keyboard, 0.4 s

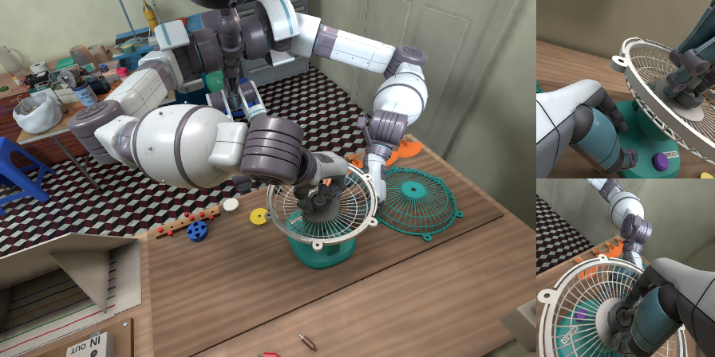R 54 482 367, -2 100 -1, 84 2 54, 31, tips 20 23 153, 22 94 155, 9 54 93. L 108 595 416, -78 60 -18, -33 -15 93, 18, tips 21 -31 153, 22 -85 155, 9 -54 93. Base. Camera 1454, -10 73 67, 99 13 0

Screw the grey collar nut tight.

R> e36 x19 thumb 1 11 -1 index 2 -10 -1 middle 0 0 -6 L> z9
